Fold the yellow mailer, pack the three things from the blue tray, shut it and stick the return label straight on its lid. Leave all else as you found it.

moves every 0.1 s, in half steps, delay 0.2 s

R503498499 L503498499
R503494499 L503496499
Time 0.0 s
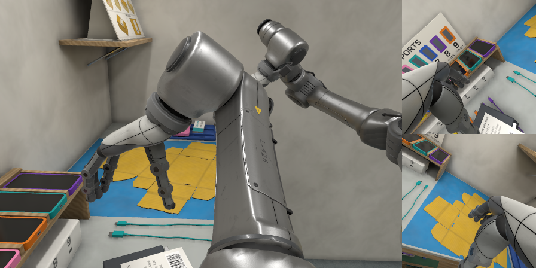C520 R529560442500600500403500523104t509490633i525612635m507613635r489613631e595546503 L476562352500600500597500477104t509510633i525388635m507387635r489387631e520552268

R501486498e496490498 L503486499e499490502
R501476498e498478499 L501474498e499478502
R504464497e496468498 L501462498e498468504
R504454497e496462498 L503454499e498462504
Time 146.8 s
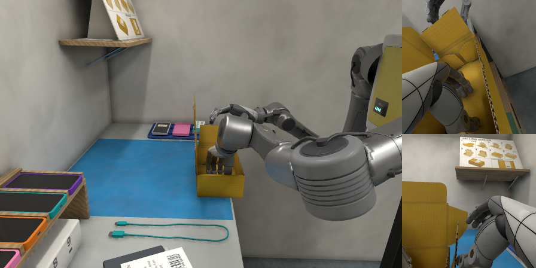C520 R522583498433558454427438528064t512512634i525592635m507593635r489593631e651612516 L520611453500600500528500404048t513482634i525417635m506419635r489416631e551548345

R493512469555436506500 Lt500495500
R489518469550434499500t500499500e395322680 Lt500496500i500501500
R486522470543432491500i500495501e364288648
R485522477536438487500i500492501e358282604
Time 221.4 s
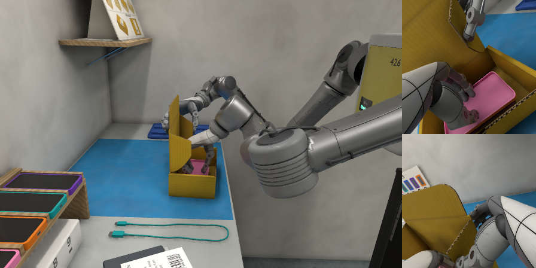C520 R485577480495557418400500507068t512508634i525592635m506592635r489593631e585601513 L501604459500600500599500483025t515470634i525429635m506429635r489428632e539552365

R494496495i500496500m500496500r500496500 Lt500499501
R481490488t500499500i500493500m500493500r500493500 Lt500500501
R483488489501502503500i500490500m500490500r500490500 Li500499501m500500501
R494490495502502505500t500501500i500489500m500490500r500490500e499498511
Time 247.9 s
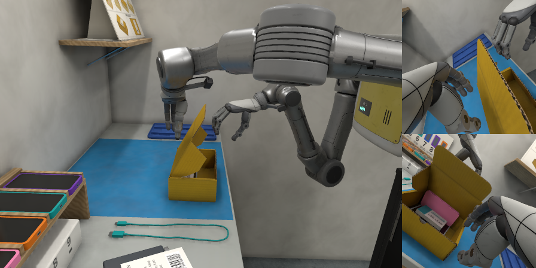C520 R525581480463593496408462492049t513518634i525583635m507583636r489583631e616614483 L486570453500600500514500401053t513484634i525415635m507415635r488414632e534503356

hold
R499496524501504494500e473498526 L516508508
R494494546502510488500e449496564 L529516517
R487490556501512485500e436490580 L528516515
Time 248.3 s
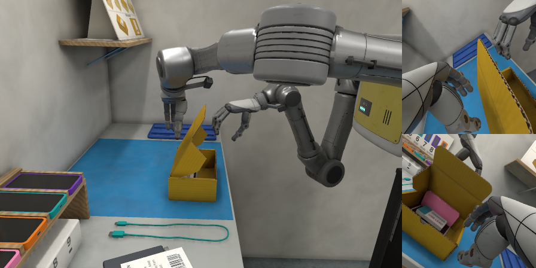C520 R525581480463593497407463492049t513518634i525583635m507583636r489583631e616613483 L486570453500600500514500401053t513484634i525415635m507415635r488414632e534503355

R482490556499512484500e436484580 L524512506
R478488552501510485500e436476584 L525510499
R477488544503510486500e443474583 L529514497
R486490527500506491500e463480553 L530518498
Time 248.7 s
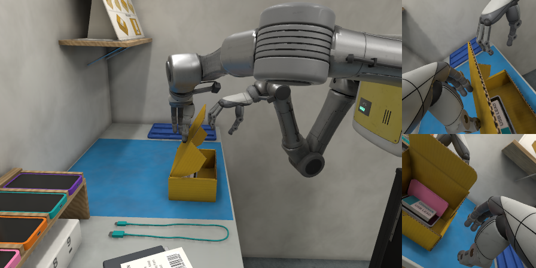C520 R521580492474597500403474500049t513518634i525583635m507583636r489583631e605612497 L491574455500600500514500401053t513484634i525415635m507415635r488414632e534503355

R495494509499502497500 L532522499
L530526498
L526526498
L522528498
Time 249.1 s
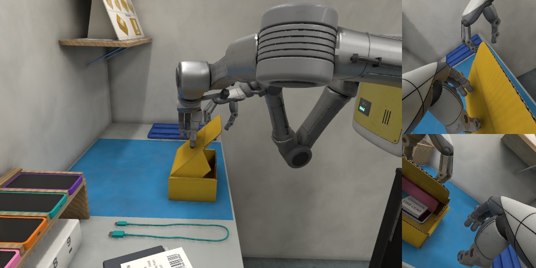C520 R519579498480598501402480504049t513518634i525583635m507583636r489583631e597608509 L497578455500600500514500401053t513484634i525415635m507415635r488414632e535504353

L521528499
L517526498
L514524498
L510514498t500501500
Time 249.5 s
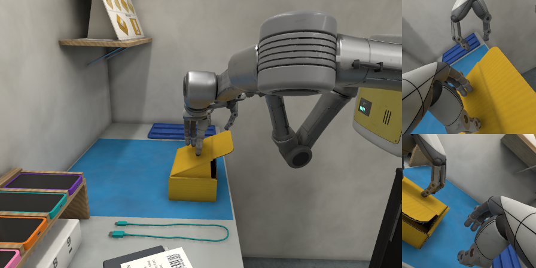C520 R519579497479598501402479504049t513518634i525583635m507583636r489583631e597608509 L501584455500600500514500401053t513484634i525414635m507415635r488414632e535506352

hold
hold
hold
R503498499 L504506500499502497500
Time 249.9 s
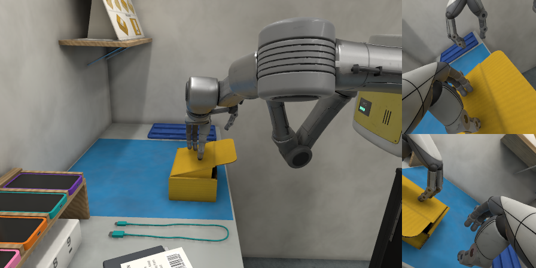C520 R519579497479598501402479504049t513518634i525583635m507583636r489583631e597608509 L502587455500600500513500401053t513484634i525414635m507415635r488414632e535508352

R504498493501500503500 L506514501499502493500
R515494458502500514500e522506514 L506518501499500488500
R525490421502500526500e539510525 L504518500500500487500
R527492404501500532500e547514513 L503514499500500487500
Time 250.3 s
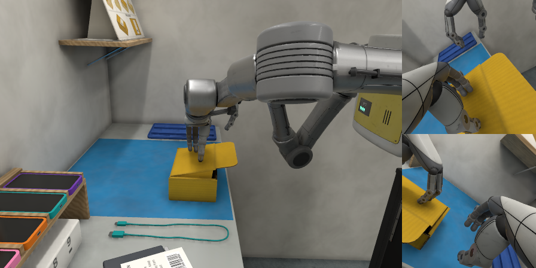C520 R519579496477597501403477504049t513518634i525583635m507583636r489583631e597608509 L503589455504600500513499401054t513484634i525415635m507415635r488414632e534509352

R521498403500500534500e548516491 L501510498499500488500i500500501
R513502401500500531500e530510495 L503506499499500493500
R506506402499498524500e512504495
R499518402499498515500e488496494
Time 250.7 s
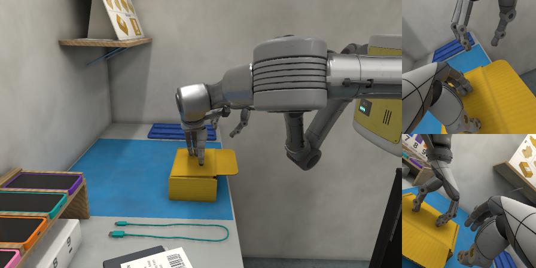C520 R523577476455589503411455504049t513518634i525583635m507583636r489583631e607611510 L503591455513599500512498401054t513484634i525414636m506414635r488414632e534513354

R492532406e468492492 Li500500499
R493536427e466490500 Lm500499501
R498532452e482494500
R500518478e496498500 L502500501
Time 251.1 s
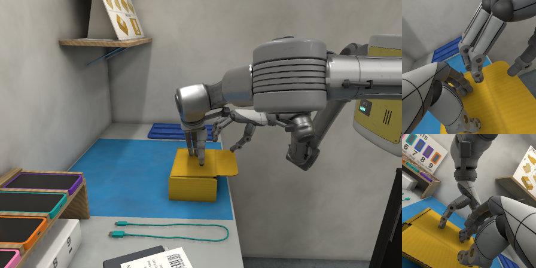C520 R522582456447585504415447504049t513518634i525583635m507583636r489583631e605611509 L504591455514599500513498401053t513484634i525415636m507415635r488414632e534514355

hold
hold
hold
hold
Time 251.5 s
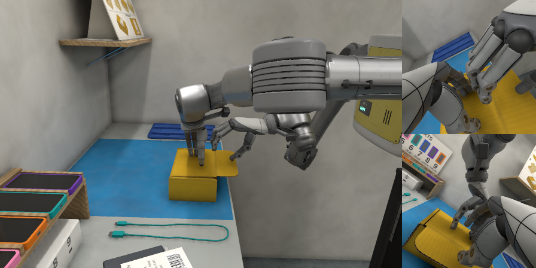C520 R521585451447585503415447504049t513518634i525583635m507583636r489583631e603610509 L503592455514599500513498401053t513484634i525415635m507415635r488414632e534514355

hold
hold
Lm500498501
R502498501
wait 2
R502510501
R503520499500498500500
R503520499
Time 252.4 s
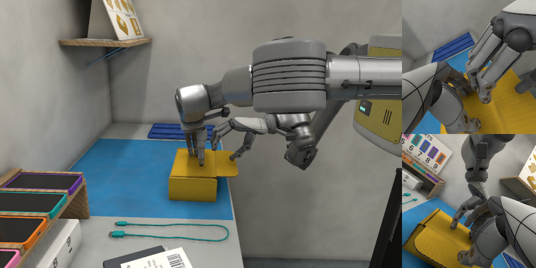C520 R521585451447585503415447504049t513518634i525583635m507583636r489583631e603610509 L503592455514599500513498401054t513484634i525415635m507415636r488414632e534514355

R502516501 Lm499497500
R500514500 Lm500499500
R498514499 Lm500499500
hold
